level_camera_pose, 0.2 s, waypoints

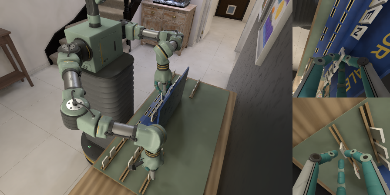R 57 716 324, 5 100 -3, -3 3 100, 21, tips 0 -18 147, 16 9 147, -16 9 147. L 120 583 691, 12 99 -6, 85 -7 53, 2, tips 0 9 145, 11 -6 147, -6 -1 145. Base. Camera 804, 3 67 74, 100 -4 0
R514679331505600497497503600021t500500500i500500500m500500500 L530646423512599494585493553002t500500500i500500500m500500500 B500500500

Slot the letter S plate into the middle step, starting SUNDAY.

Ri501500500m499501500 L531647419513599494585492553001t500491495i483511488m515505491
